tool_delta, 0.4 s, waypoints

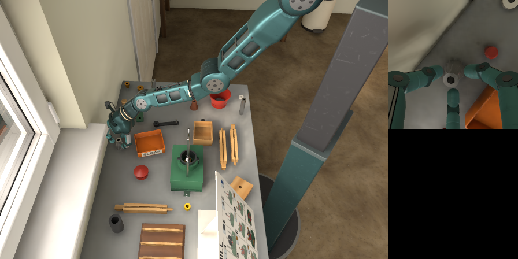R -267 1001 754, -21 98 1, 96 20 20, 35, tips 0 -25 153, 23 13 153, -23 13 153. Base. Camera 1042, 2 78 63, 100 -3 0

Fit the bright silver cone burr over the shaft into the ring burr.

R500500500500500500486t500507500i494496500m506496500 B500500500
